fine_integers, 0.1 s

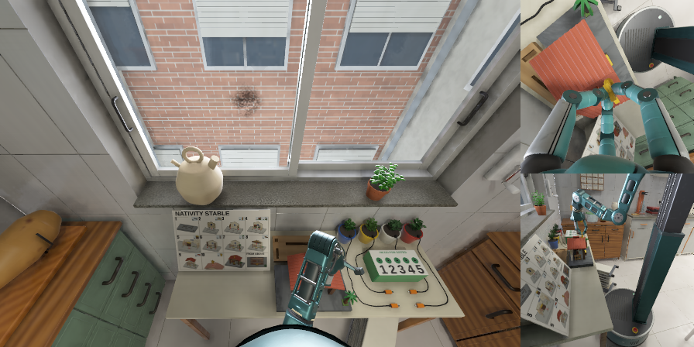R 438 -47 204, -12 2 -99, -81 58 11, 0, tips 0 -4 149, 14 8 152, -4 2 148. Base. Head 25 43. Camera 104 36 949, 66 31 -68, 42 -91 0
43811,-4671,20358,13918,-26995,-1137,0,0,-407,14909,1387,801,15216,-356,205,14777,0,0,0,4385,7513

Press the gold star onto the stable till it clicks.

43843,-4561,19555,14055,-26721,-995,2247,0,1499,13536,-1919,-1103,12630,1927,-1042,12843,-1,-2,-1,4378,7514
